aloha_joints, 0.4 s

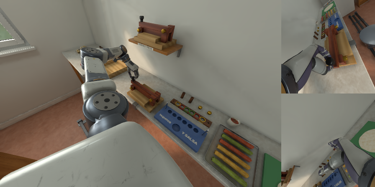R joints 19 30 5 130 -119 68 -89, 521 -163 368, 26 96 -9, 92 -27 -27, 96, tips 15 -12 123, 21 106 124, 4 106 125, -13 107 122, -28 104 102. L joints 78 93 -98 51 141 -86 -106, 329 690 148, -2 -4 -100, -55 83 -2, 26, tips 15 -27 124, 24 -69 126, 7 -67 125, -10 -43 56, -22 -42 51. Torso joints 781. Base. Head 63 46. Camera 87 71 633, 31 62 -72, 89 -45 0
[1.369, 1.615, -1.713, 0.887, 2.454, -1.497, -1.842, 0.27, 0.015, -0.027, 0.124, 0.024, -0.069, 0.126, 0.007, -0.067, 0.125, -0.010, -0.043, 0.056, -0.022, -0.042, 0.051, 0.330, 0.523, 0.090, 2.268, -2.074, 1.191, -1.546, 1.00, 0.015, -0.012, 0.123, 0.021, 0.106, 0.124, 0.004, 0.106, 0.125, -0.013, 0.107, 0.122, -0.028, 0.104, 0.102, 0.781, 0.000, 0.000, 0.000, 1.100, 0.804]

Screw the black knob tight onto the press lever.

[1.319, 1.835, -1.687, 1.241, 2.452, -1.030, -1.339, 0.47, 0.015, -0.016, 0.124, 0.024, -0.077, 0.126, 0.007, -0.077, 0.125, -0.010, -0.043, 0.059, -0.021, -0.041, 0.051, 0.328, 0.524, 0.094, 2.269, -2.071, 1.190, -1.547, 1.00, 0.015, -0.012, 0.123, 0.021, 0.106, 0.124, 0.004, 0.106, 0.125, -0.013, 0.107, 0.122, -0.028, 0.104, 0.102, 0.781, 0.000, 0.000, 0.000, 1.098, 0.803]
